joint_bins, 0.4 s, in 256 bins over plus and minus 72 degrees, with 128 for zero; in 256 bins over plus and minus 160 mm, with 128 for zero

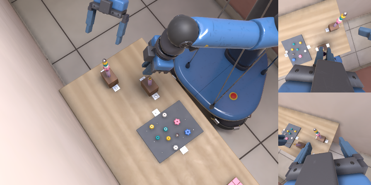R joints 15 6 107 27 -79 -37, 587 -249 194, 62 30 -72, 43 -90 0, 94. L joints -30 22 91 2 -92 -5, 558 -72 182, 30 -21 -93, -59 -81 0, 14. Torso joints 806. Base. Camera 795 181 1002, -19 -25 -95, -76 66 -2

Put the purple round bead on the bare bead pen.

128 128 128 128 128 128 255 128 125 117 128 142 127 0 128 128 128 128
